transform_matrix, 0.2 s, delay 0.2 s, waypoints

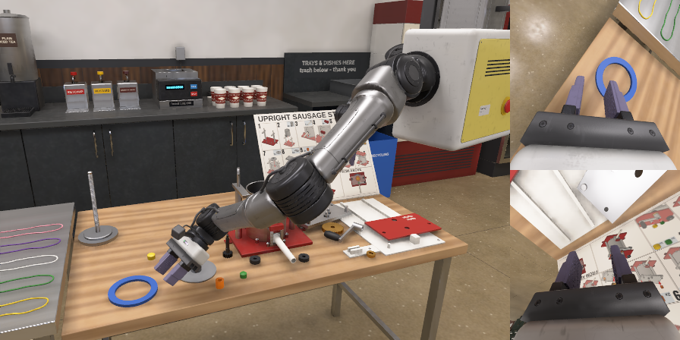R 411 -50 188, 1 0 -100, 61 79 1, 48. L 273 728 73, 3 80 -60, 97 12 21, 35. Base. Camera -524 1037 631, 77 -55 -33, -58 -81 1
right matrix: -0.791 0.611 0.008 0.411 0.611 0.791 0.003 -0.050 -0.004 0.007 -1.000 0.188; gripper: 0.048
left matrix: -0.237 0.971 0.032 0.273 0.593 0.119 0.796 0.728 0.769 0.208 -0.604 0.073; gripper: 0.035
base: 0.000 0.000 0.000

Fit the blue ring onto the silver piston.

right matrix: -0.796 0.606 0.005 0.412 0.606 0.796 -0.006 -0.049 -0.007 -0.001 -1.000 0.189
left matrix: -0.034 0.998 -0.061 0.296 0.498 0.070 0.865 0.767 0.867 -0.001 -0.499 0.061
